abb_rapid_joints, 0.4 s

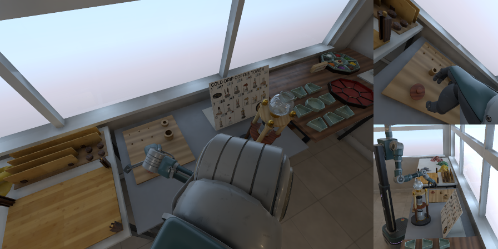R joints -16 13 2 108 -14 -65 47, 396 -292 103, -1 0 -100, 77 -64 0, 56, tips 15 11 125, 24 82 125, 6 83 126, -10 41 66, -22 39 60. Torso joints 853. Base. Head -61 53. Camera 87 -69 847, 29 -53 -80, -88 -48 0
MoveAbsJ [-16.2,12.8,1.9,107.8,-13.9,-65.3,47.4], vmax, fine, tool0;
g_MoveTo 56.3;
Set_thumb [15.4,10.9,124.5];
Set_index [23.5,81.9,125.5];
Set_middle [6.2,82.5,125.5];
Set_ring [-10.1,40.6,66.4];
Set_little [-21.6,38.8,59.8];
Set_torso [853.3];
Set_base [0.0,0.0,0.0];
Set_head [-61.3,52.8];

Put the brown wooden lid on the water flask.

MoveAbsJ [-13.3,12.7,-1.7,101.1,-16.3,-61.7,51.4], vmax, fine, tool0;
g_MoveTo 56.4;
Set_thumb [15.4,11.0,124.5];
Set_index [23.5,81.8,125.5];
Set_ring [-10.2,40.7,66.5];
Set_little [-21.2,39.3,59.4];
Set_head [-61.2,52.8];
